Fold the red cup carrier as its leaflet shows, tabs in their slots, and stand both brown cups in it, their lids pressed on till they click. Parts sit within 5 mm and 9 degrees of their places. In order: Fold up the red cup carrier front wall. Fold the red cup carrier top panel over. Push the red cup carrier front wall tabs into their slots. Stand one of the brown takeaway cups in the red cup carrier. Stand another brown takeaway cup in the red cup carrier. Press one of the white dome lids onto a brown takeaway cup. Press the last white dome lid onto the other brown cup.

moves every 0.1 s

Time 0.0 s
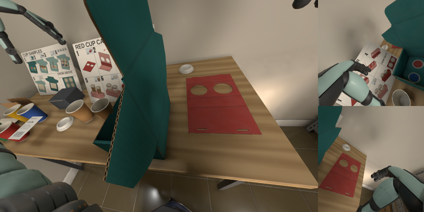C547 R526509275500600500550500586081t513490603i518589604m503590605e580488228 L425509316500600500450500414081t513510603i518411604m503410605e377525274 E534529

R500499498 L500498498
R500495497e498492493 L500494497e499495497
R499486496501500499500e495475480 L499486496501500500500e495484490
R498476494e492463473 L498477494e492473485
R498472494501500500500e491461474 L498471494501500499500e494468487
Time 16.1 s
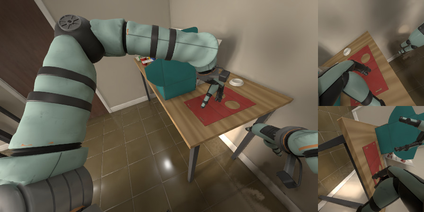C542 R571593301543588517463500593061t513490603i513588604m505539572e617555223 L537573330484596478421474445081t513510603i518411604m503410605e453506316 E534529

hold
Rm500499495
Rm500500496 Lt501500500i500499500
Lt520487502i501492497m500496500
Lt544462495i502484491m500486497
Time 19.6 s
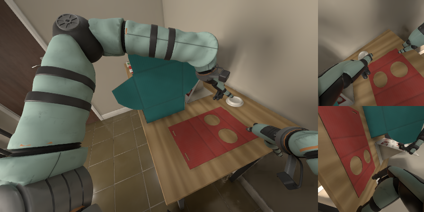C542 R571593300544588518463500593060t513489603i513588604m505537562e617555223 L537572329484596478421474445000t554420567i519432588m504429593e453506316 E534529

hold
hold
R493505513t500505501i500495501 L520499511i500505496m500506496
R486510523t500509500i500490496 L540498520i500506496
R485512527t500511496i500488492 L547500524t499499500i500506496m500507496
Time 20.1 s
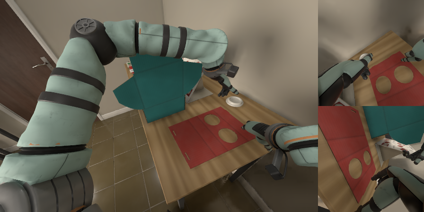C541 R568596306543588517463500593052t513494604i513582606m505537562e615557229 L546572335484596477421474445000t554420567i519436585m504434590e463510317 E534529

R485512528t500513489i500490488 L547503524t501500500i500502500m500503500
R484512528t500512487i500492489 L540515520m500501501
R483512527t500507491i500497494 L532529516
R483512527t500504495i500497497 L525540512e536540495
R483512528t500499500i500501500 L519547509e531540494
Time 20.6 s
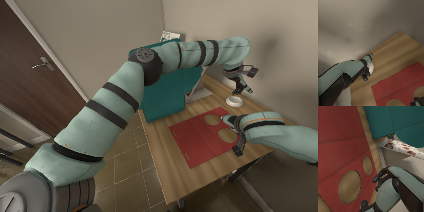C542 R559604321543589517463500593030t513510591i513569592m505537562e604564242 L566585346483596477421473445000t555420567i519438585m504436590e486528315 E534529

R484512528500500500500t500505499i501494498m500500499 L517549509e530545490
R485511526t500501500i500499500m501500500 L516546508e531549485
R490506515t500501499m500500501 L509527504
Rm500500501 L501509500
hold
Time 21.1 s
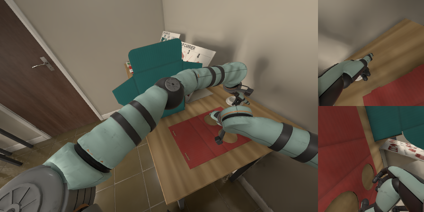C542 R553609331543589516464501593028t513512591i513567592m505537563e595567250 L573604350484596477421474445000t555420567i519438585m504436590e497544311 E534529

R499498499501500500500 L498498497
hold
hold
hold
R499498499 L497498498
